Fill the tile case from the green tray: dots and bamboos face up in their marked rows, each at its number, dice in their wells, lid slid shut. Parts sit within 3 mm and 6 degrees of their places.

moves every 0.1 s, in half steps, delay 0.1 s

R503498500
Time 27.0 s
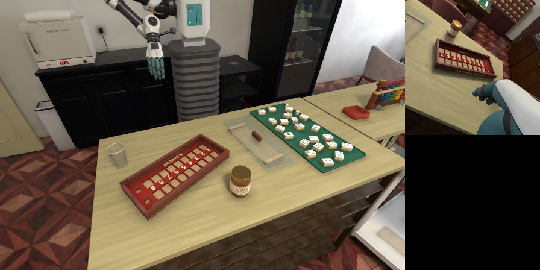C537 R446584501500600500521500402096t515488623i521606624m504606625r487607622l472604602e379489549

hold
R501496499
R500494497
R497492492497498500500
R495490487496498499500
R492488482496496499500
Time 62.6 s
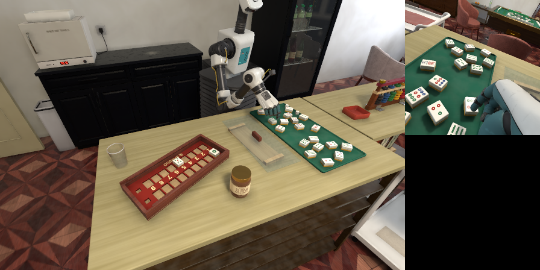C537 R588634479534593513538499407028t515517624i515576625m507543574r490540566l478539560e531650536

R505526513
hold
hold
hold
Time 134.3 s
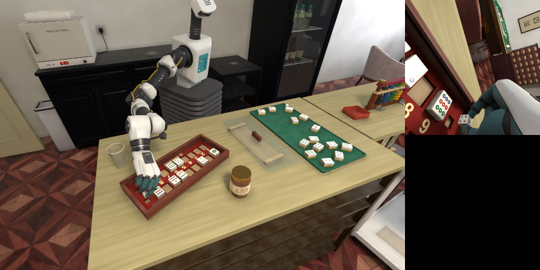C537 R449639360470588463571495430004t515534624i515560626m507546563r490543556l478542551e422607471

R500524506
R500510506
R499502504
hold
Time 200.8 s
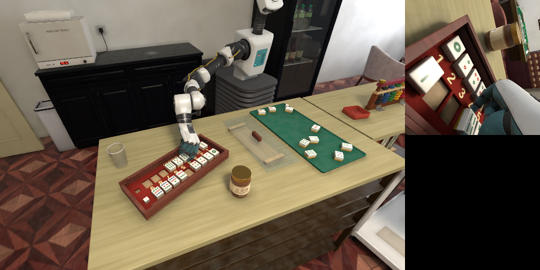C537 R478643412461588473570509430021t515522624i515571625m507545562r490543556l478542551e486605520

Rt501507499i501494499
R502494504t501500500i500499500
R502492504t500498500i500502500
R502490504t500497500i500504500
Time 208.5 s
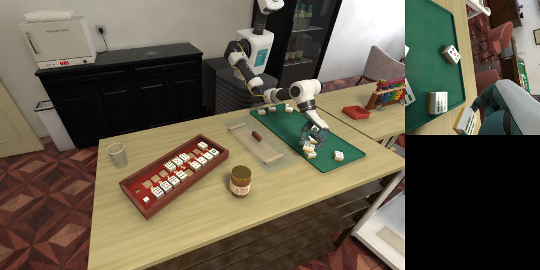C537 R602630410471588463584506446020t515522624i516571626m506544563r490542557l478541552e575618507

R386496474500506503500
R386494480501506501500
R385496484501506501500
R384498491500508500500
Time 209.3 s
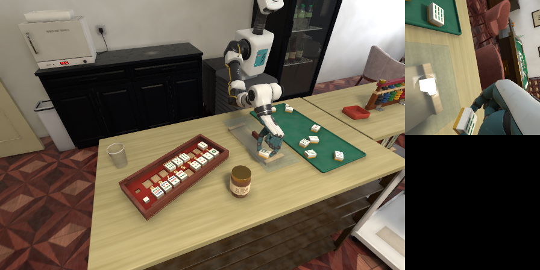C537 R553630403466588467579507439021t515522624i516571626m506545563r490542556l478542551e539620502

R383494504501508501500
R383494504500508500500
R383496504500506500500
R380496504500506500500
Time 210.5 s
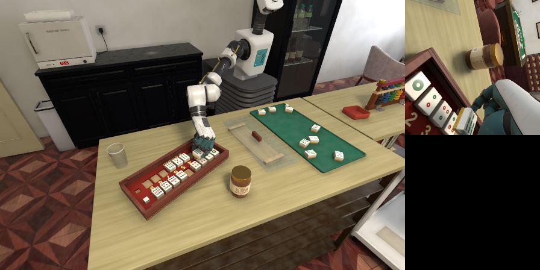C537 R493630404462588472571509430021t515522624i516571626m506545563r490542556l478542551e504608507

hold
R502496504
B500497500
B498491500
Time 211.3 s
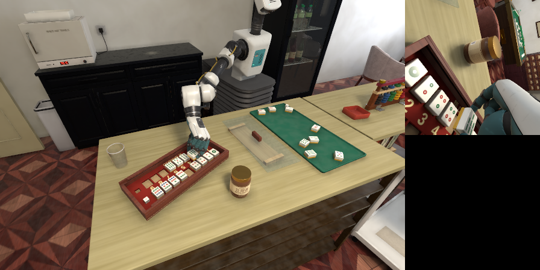C537 R484630401461588472571509430021t515522624i516571626m506545563r490542556l478542551e494608504

B492457498
B492459499
B493464499
B494471499
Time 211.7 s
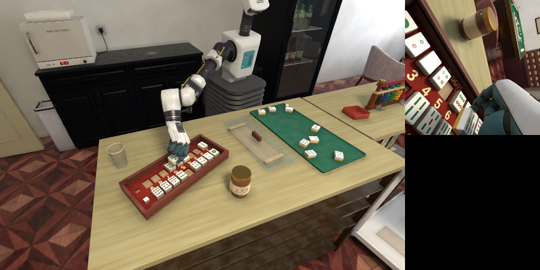C537 R466630395462588472571509430021t515522624i516571626m506545563r490542556l478542551e477608498

B496479499
B498489499
hold
hold
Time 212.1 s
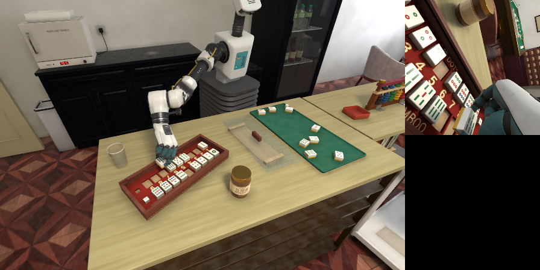C537 R458630393461588472570509430021t515522624i516571626m506545563r490542556l478542551e471608496

hold
hold
hold
hold
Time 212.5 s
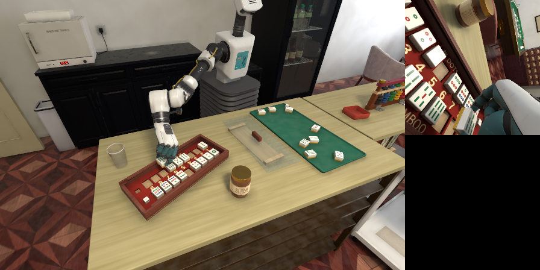C537 R459630393461588472570509430021t515522624i516571626m506545563r490542556l478542551e472608496

hold
hold
R500518503499500501500
R499540501
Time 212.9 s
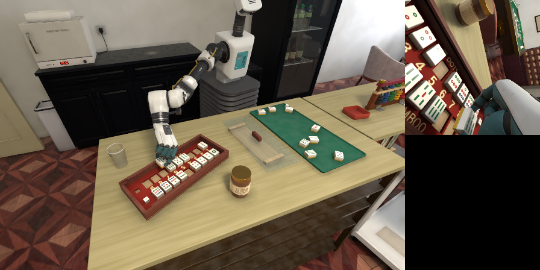C537 R459630393461588472570509429021t515522624i516571626m506545563r490542556l478542551e471608496

R500554503499500501500
R500546503
R502536504
R500524506
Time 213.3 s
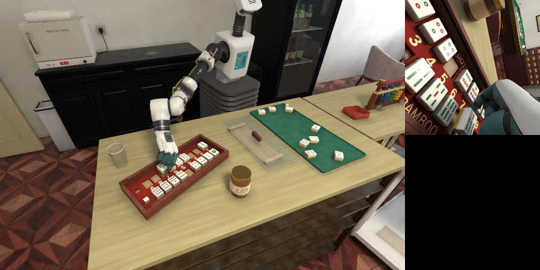C537 R459639392461587472570509429021t515522624i516571626m506545563r490542556l478542551e471612498

R500512506
hold
hold
hold
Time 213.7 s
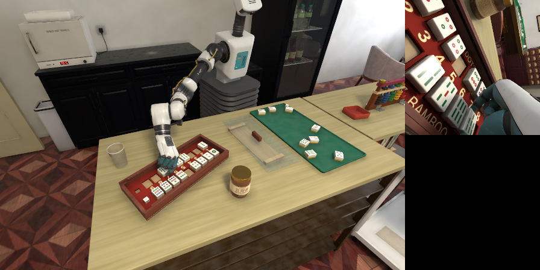C537 R459643393461587471570509429021t515522624i515571626m506545563r490542556l478542551e471613499

hold
R500494503t502514497r500501500
Rt501507499i501493499
R503492503t500499500i500501500r500499500
R503490503t500498500i500502500r500499500
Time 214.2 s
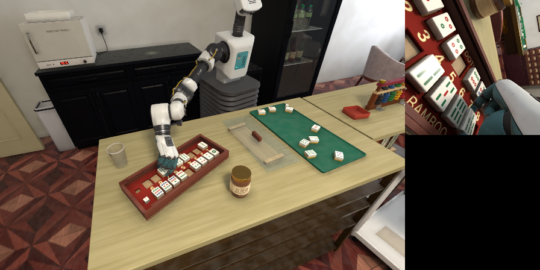C537 R458643393461587472570509429022t515521624i516572626m506545563r490543556l478542551e471613499

R503488503t500496500i500504500
R502482504t500496500i500504500
R502474504t500497500m500500501l500500501
R504458504t500499500m500499504r500499503l500499503
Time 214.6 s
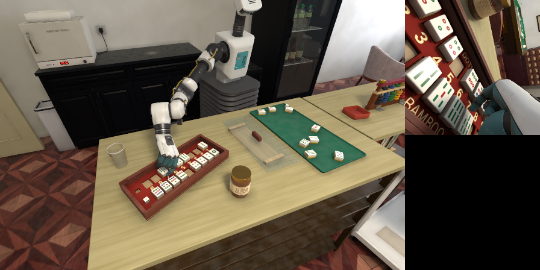C537 R459641392461587471570509429029t515517624i516576626m506545563r490542556l478542551e471612499

R510448507m500499506r500499504
R538446515501496499500m500500506r500497504l501498505
R568454524506492497500m500500506r500499506l501499503
R595470530508488494500m500500505l500500503
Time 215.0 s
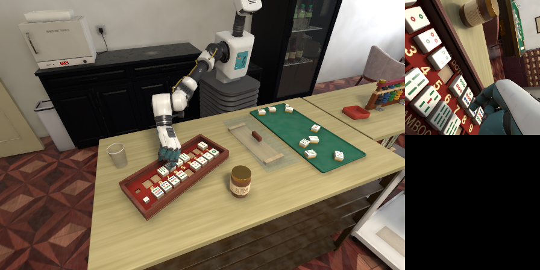C537 R463632394461588471571509431029t515517624i515576626m506544569r490540561l478540555e471611498

R609484532508488494500l500500502
R612494534510488495500m500500502r500500502
R612498534510488495500l501500501
R612496534508488494500r500500501l501500501
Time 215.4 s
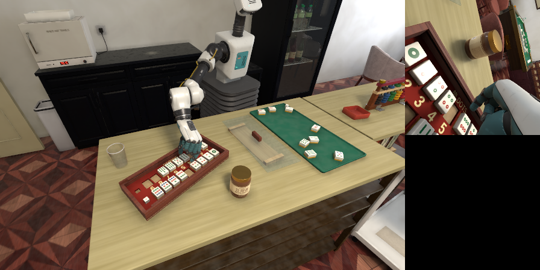C537 R484630400467590474577510437029t515517624i516576626m506544574r490540565l478540558e475615498

R612496534508488494500
R612496534510486495500l500499501
R612496534510486495500
R613494533508488494500
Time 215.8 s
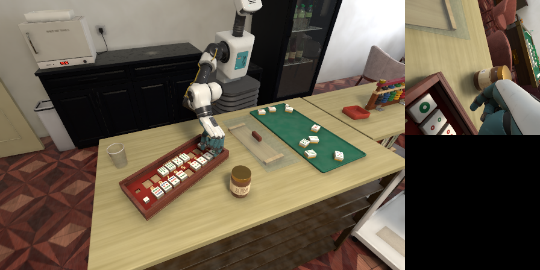C537 R510630407473593477583511446029t515517624i516576626m506544574r490540566l479539559e489622495

R613496533508488494500
R613496533508488494500
R612496534510488495500
R612496534510488495500
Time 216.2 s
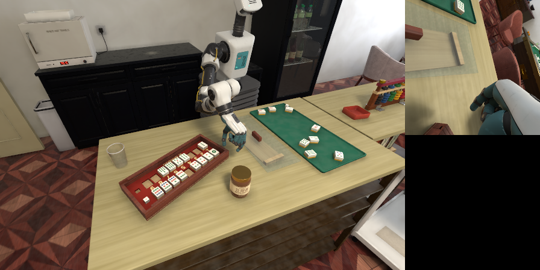C537 R532630413478596480588511454029t515517624i516576626m506544574r490540566l478539559e506626494

R612496534510488495500
R613496533508488494500
R612496532507488495500
R612496534507486495500
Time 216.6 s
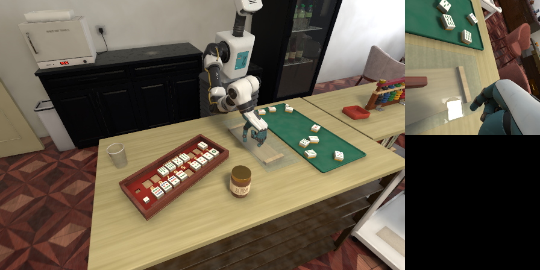C537 R552630419482597484591510461029t515517624i516576626m506544574r490540566l478539559e519626495

R613496533508486494500
R613496533508488494500
R611496533510488495500
R612496534510488495500
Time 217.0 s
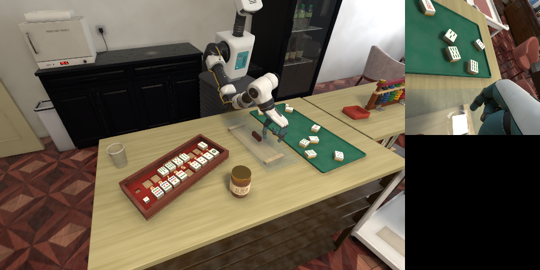C537 R574630425487598488595509469029t515517624i516576626m506544574r490540566l478539559e537624497

R612496534508488494500
R612502534507488495500
R611508533507488495500
R612514532508488494500
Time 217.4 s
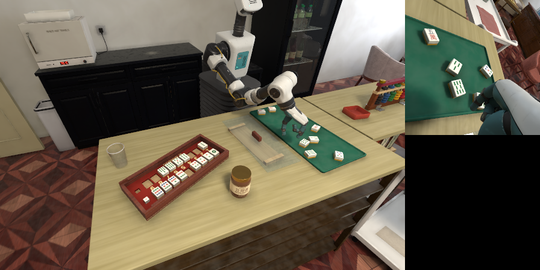C537 R599631432491599494598508479029t515517624i516576626m506544574r490540566l478539559e554618502

R609520532508488494500
R599524531507488495500
R589524527505490494500
R572522522504492496500
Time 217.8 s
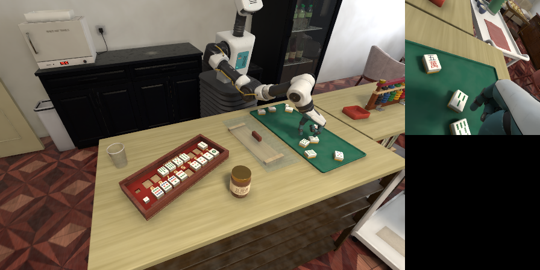C537 R620636438494600499599506488029t515517624i516576626m506544574r490540566l478539559e563611505

R552516517
R529506513
R510500507
hold
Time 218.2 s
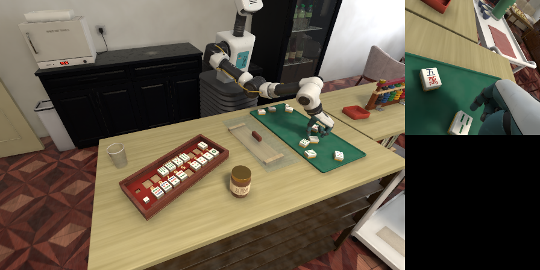C537 R627639440495600500599505489029t515517624i516576626m506544574r490540566l478539559e566608506

hold
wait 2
R499498501
hold
hold
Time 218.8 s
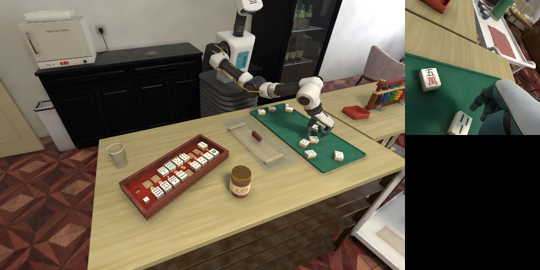C537 R627639440495600500599505489029t515517624i516576626m506544574r490540566l478539559e566608506

hold
R502506504t500499500i500502500
R500518506501500499500
R500522506
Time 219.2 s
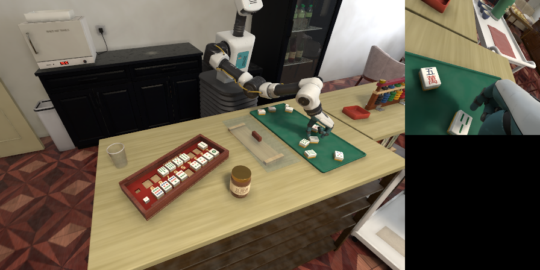C537 R627641440496600500599504489030t515516624i516578626m506544574r490540566l478539559e566609506

R499518504
hold
hold
hold
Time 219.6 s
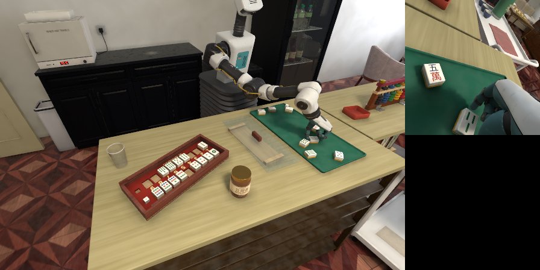C537 R627644440496600501599504489030t515516624i515578626m506544574r490540566l478539559e565610507

hold
R500498503t500505500i500494500
R500500503
R500498503t500505500i500494500
Rt500504500i500494500
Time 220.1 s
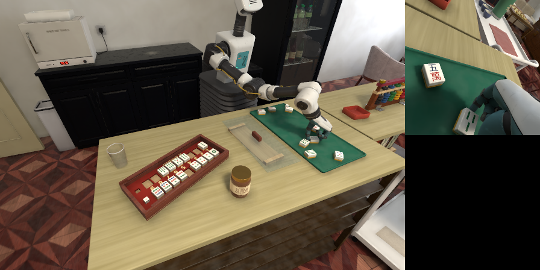C537 R627644440496600501599504489024t515520624i516573626m506544574r490540566l478539559e565610507

R500492503t500499500i500498500
R500486503t500505499i500494498
R499468504t501511498i501489497m500500497r500500497l501501498
R494450503t501515497i501486497
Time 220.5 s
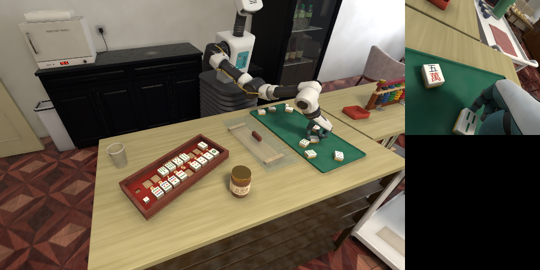C537 R627643440496600501599504489022t515520624i515571625m506544574r490540566l478539559e565610507

R473434500t501515497m500500497r500500497l501500497
R446434494t501515497i502486497m500500497r500500497l500500498
R415454490m500500497r500500497l500500498
R395478485m500500497r500500497l500500498
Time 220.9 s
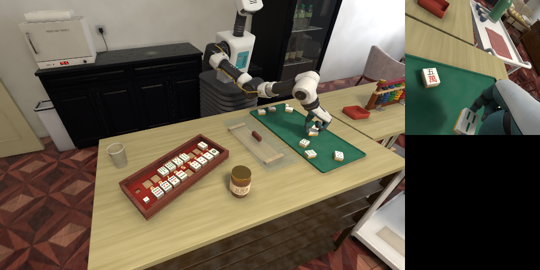C537 R617631439496600500599504489021t515521624i516570626m506544569r490540561l479540556e562610504

R385492484
R383496483m500500497r500501497l501501498
R385496484
R383496486m500500497r500501498l500501498
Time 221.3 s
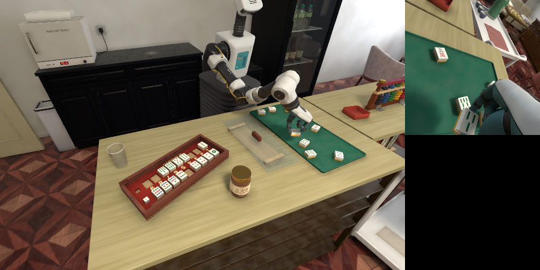C537 R594630435496600500599504489021t515521624i516570626m506544566r490540558l479541553e548619499

R383496486
R383498483
R383498483501506501500m500501499r500501499l500501499
R385496484501514501500
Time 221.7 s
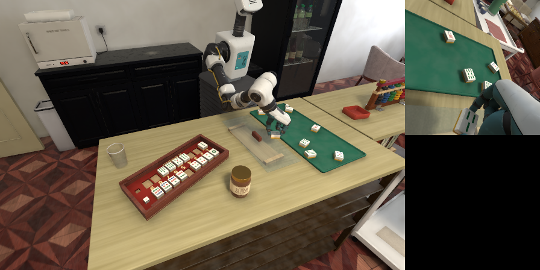C537 R574630432496600500599504489021t515521624i516570626m506544564r490541557l478541552e535623496

R386496485501522501500
R385496484500524500500r499501499
R383496483500526500500
R383496483501526501500
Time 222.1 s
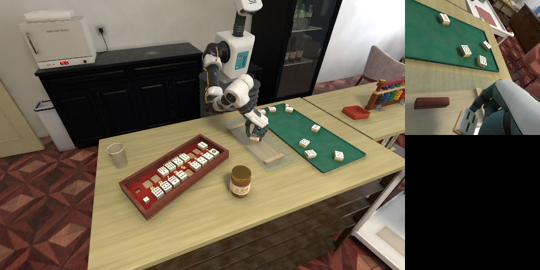C537 R548630428496600501596504473021t515521624i516570626m506545563r490542556l478542551e508625494

R385496484501526501500
R386496485500524503500
R386496485499524501500
R385496484500526500500
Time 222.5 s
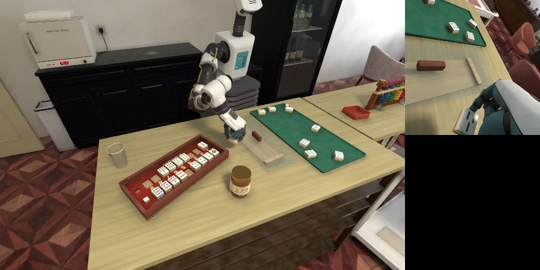C537 R528630424495600503591506459021t515521624i516570626m506545563r490542556l478542551e491623495

R385496484500526500500
R385496484501526501500
R385498484500524503500
R387502484499524501500
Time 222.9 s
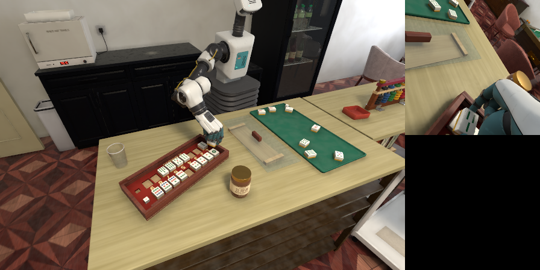C537 R505630421495600504582506443021t515521624i516570626m506545563r490542556l478542551e471615500

R399516486499524501500
R417532490500522500500
R450544495500516500500
R476544500499510501500
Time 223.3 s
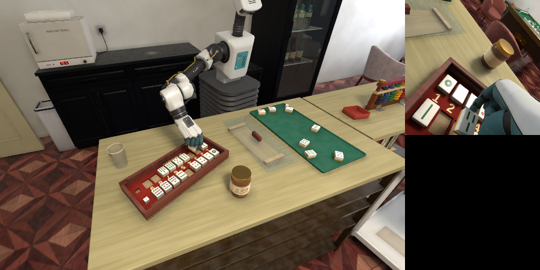C537 R485636417496600505572506430021t515521624i516570626m506545563r490542556l478542551e458607507

R494526503
R500508503
hold
hold
hold
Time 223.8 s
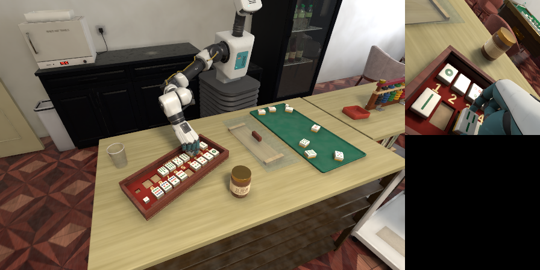C537 R484640417495600504570506429021t515521624i516570626m506545563r490542556l478542551e457608508

hold
R502494504
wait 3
R500498506503502500500
R499502507
R500510506503502500500
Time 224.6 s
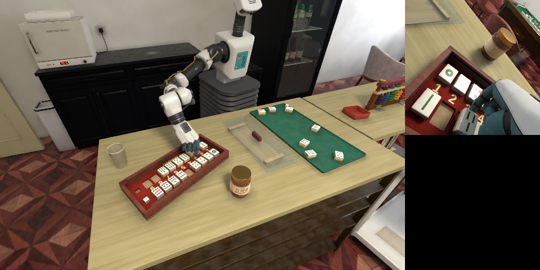C537 R484640417495600505570507429021t515521624i516570626m506545563r490542556l478542551e457608508

R499514504
R500510503
hold
hold
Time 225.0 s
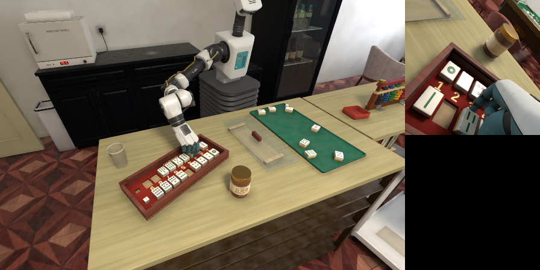C537 R484643418495600506569508429021t515521624i516570625m506545563r490542556l478542551e457609508

hold
Rt502511498i501490498r500501500
R502494504t501504499i500496499
R503490503t500499500i500501500r500499500
R501488501t499497500i500503500r500499500
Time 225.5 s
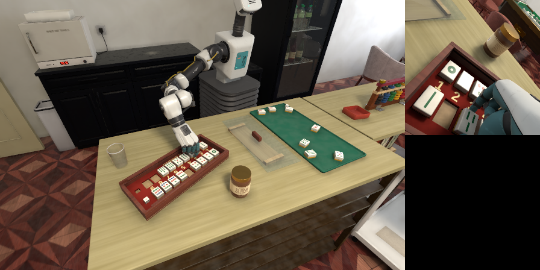C537 R484643418495600506569508428023t515520624i516571625m506545563r490543556l478542551e457609508

R501482501t500496500i501504500
R502476504i500503500
R504462504500502500500t500499500i500503500m500499503r500499502l500499501
R510448501499504499500i499502500m500499506r500499506l500500503
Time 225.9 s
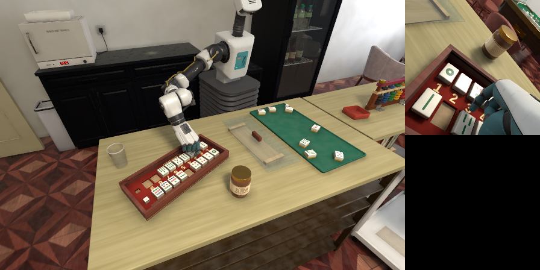C537 R484640418495600506569508428028t515517624i516575626m506545563r490542556l478542551e457608507

R534440496498514496500m500500506r500499504l500499504
R562442491497526492500m500500506r500500503
R587452487497534489500m500500505r500500502l501497504
R600460485497538489500l501498503
